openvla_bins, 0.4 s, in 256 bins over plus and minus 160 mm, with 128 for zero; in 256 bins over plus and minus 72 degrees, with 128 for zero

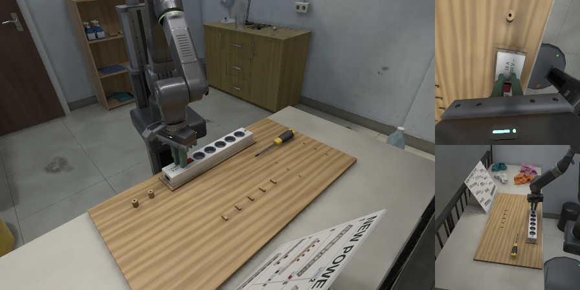R -113 53 771, 3 82 58, -82 -31 49, 14. Base. Camera 556, -3 -82 -58

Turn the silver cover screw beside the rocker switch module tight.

130 128 127 127 99 107 1 128 128 128
